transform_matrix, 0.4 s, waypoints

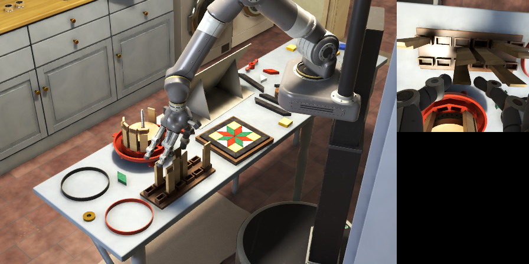R 495 289 921, 1 3 -100, 43 90 4, 37, tips 0 -32 176, 30 121 161, 0 29 178, -30 125 157. Base. Camera -11 1821 2147, 22 -78 -58, -96 -27 1
matrix: -0.902 0.432 0.013 0.495 0.432 0.901 0.034 0.289 0.003 0.036 -0.999 0.921; gripper: 0.037; thumb: 0.000 -0.032 0.176; index: 0.030 0.121 0.161; middle: 0.000 0.029 0.178; ring: -0.030 0.125 0.157
base: 0.000 0.000 0.000

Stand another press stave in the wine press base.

matrix: -0.901 0.433 0.015 0.495 0.433 0.901 0.035 0.289 0.002 0.038 -0.999 0.919; index: 0.030 0.126 0.157; ring: -0.030 0.124 0.158
